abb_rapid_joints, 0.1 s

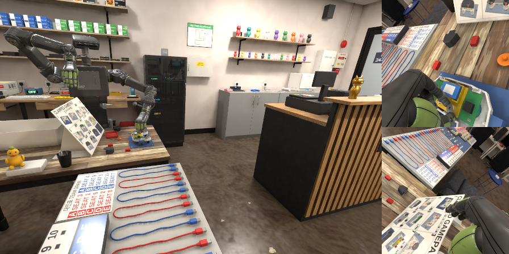R joints 142 24 -114 115 96 -69 87, 425 -44 1106, 0 0 -100, 100 0 0, 96, tips 15 -12 123, 21 106 124, 4 106 125, -13 107 122, -28 104 102. L joints 54 53 -59 77 85 -53 -27, 566 311 804, -1 1 -100, -76 65 1, 2, tips 15 -35 124, 16 -60 125, 7 -44 73, -10 -41 65, -21 -39 59. Torso joints 379. Base. Camera 1747 138 1244, -86 40 -32, 41 91 4
T_ROB_R: MoveAbsJ [142.2,24.2,-113.7,115.5,95.6,-68.7,87.4], vmax, fine, tool0;
T_ROB_R: g_MoveTo 96.0;
T_ROB_R: Set_thumb [15.0,-12.0,123.1];
T_ROB_R: Set_index [21.1,105.6,124.2];
T_ROB_R: Set_middle [3.9,106.3,125.3];
T_ROB_R: Set_ring [-12.5,106.7,121.6];
T_ROB_R: Set_little [-28.1,104.4,102.2];
T_ROB_L: MoveAbsJ [54.3,53.0,-58.7,76.8,85.2,-53.2,-27.4], vmax, fine, tool0;
T_ROB_L: g_MoveTo 1.9;
T_ROB_L: Set_thumb [15.0,-34.9,124.0];
T_ROB_L: Set_index [15.6,-60.1,124.6];
T_ROB_L: Set_middle [6.6,-43.5,73.2];
T_ROB_L: Set_ring [-9.6,-40.5,65.0];
T_ROB_L: Set_little [-21.1,-39.2,58.7];
Set_torso [379.1];
Set_base [0.0,0.0,0.0];

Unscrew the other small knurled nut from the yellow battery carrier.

T_ROB_R: MoveAbsJ [142.2,24.2,-113.7,115.6,95.5,-68.6,87.4], vmax, fine, tool0;
T_ROB_L: MoveAbsJ [49.9,54.2,-55.8,85.8,64.8,-52.0,4.8], vmax, fine, tool0;
T_ROB_L: g_MoveTo 0.0;
T_ROB_L: Set_thumb [16.4,-49.0,118.5];
T_ROB_L: Set_index [17.7,-47.7,120.0];
T_ROB_L: Set_middle [6.6,-43.5,70.2];
T_ROB_L: Set_ring [-9.6,-40.5,62.0];
T_ROB_L: Set_little [-21.0,-39.0,56.2];
